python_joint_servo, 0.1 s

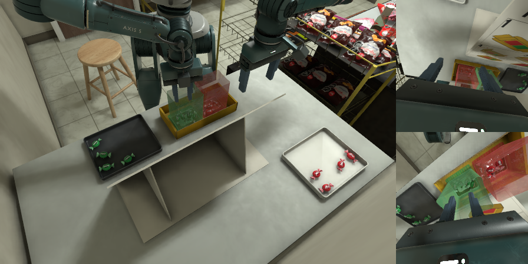R joints 94 11 -109 103 89 -71 -96, 373 14 114, 0 0 -100, -12 99 0, 31. L joints 80 51 -76 111 -93 99 84, 427 213 208, 0 0 -100, 42 -91 -1, 85. Torso joints 429. Base. Camera 903 -4 652, -59 7 -81, 11 99 1
right.servo_j([1.636, 0.197, -1.903, 1.797, 1.557, -1.244, -1.672])
right.gripper.move(0.031)
left.servo_j([1.405, 0.890, -1.326, 1.940, -1.626, 1.721, 1.470])
left.gripper.move(0.085)
torso.move(0.429)
base.move(0.000, 0.000, 0.000)

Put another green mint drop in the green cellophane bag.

right.servo_j([1.752, 0.222, -1.820, 1.860, 1.681, -1.322, -1.662])
left.servo_j([1.407, 0.889, -1.325, 1.939, -1.624, 1.723, 1.470])
left.gripper.move(0.110)
torso.move(0.428)
